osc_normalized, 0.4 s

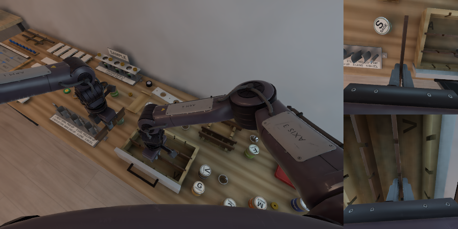R 398 70 41, 1 1 -100, -87 50 0, 9. L 488 268 152, -1 0 -100, -50 -87 0, 5. Base. Head 0 55. Camera 129 2 747, 57 0 -82, 0 -100 0

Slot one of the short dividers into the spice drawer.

[0.001, -0.001, 0.067, 0.000, 0.000, 0.000, 0.71, -0.004, -0.023, -0.001, 0.000, 0.000, 0.000, 1.00, 0.000, 0.000, 0.000, 0.000, 0.000]
